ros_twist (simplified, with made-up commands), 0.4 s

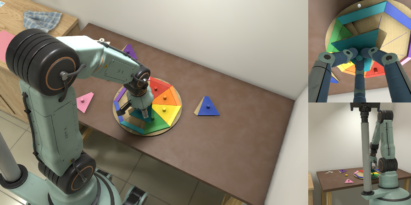R 297 -58 91, 13 -2 -99, 73 68 8, 8, tips 0 -13 146, 10 6 146, -10 6 146. Base. Camera -188 -351 1025, 48 24 -84, 45 -89 0

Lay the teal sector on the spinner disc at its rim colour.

twist: {linear: {x: -0.019, y: 0.051, z: -0.079}, angular: {x: 0.00, y: -0.01, z: 0.00}}
gripper: {position: 0.000}
thumb: {thumb_x: 0.000, thumb_y: 0.000, thumb_z: 0.000}
index: {index_x: 0.000, index_y: 0.000, index_z: 0.000}
middle: {middle_x: 0.000, middle_y: 0.000, middle_z: 0.000}
cmd_vel: {linear: {x: 0.000, y: 0.000}, angular: {z: 0.000}}
